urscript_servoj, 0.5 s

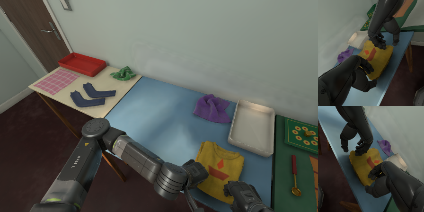R joints 87 59 -87 138 55 -67 55, 380 -136 98, 0 0 -100, 86 51 0, 24, tips 15 27 125, 21 66 125, 4 67 125, -12 67 122, -28 69 109. L joints 83 27 -83 129 47 -84 70, 378 -9 97, 0 0 -100, -86 50 0, 24, tips 15 -27 124, 21 -67 125, 4 -67 125, -13 -67 122, -28 -69 110. Torso joints 241. Base. Camera 184 6 725, 57 34 -74, 46 -89 -5
servoj([1.5218, 1.0311, -1.5189, 2.4151, 0.9590, -1.1731, 0.9528]) # right
rq_move(191) # right
set_thumb([0.015, 0.027, 0.125]) # right
set_index([0.021, 0.066, 0.125]) # right
set_middle([0.004, 0.067, 0.125]) # right
set_ring([-0.012, 0.067, 0.122]) # right
set_little([-0.028, 0.069, 0.109]) # right
servoj([1.4464, 0.4787, -1.4573, 2.2524, 0.8264, -1.4730, 1.2160]) # left
rq_move(190) # left
set_thumb([0.015, -0.027, 0.124]) # left
set_index([0.021, -0.067, 0.125]) # left
set_middle([0.004, -0.067, 0.125]) # left
set_ring([-0.013, -0.067, 0.122]) # left
set_little([-0.028, -0.069, 0.110]) # left
set_torso([0.241])
set_base([0.000, 0.000, 0.0000])

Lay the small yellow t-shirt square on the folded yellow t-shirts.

servoj([1.5599, 1.0247, -1.5172, 2.3977, 1.0010, -1.1795, 0.9464]) # right
rq_move(192) # right
set_thumb([0.015, 0.027, 0.124]) # right
set_middle([0.004, 0.066, 0.125]) # right
set_little([-0.028, 0.069, 0.110]) # right
servoj([1.4650, 0.5066, -1.4344, 2.2417, 0.8710, -1.4464, 1.1637]) # left
set_index([0.021, -0.067, 0.126]) # left
set_middle([0.004, -0.066, 0.125]) # left
set_ring([-0.012, -0.066, 0.122]) # left
set_little([-0.027, -0.069, 0.110]) # left
set_base([0.000, 0.000, 0.0002])
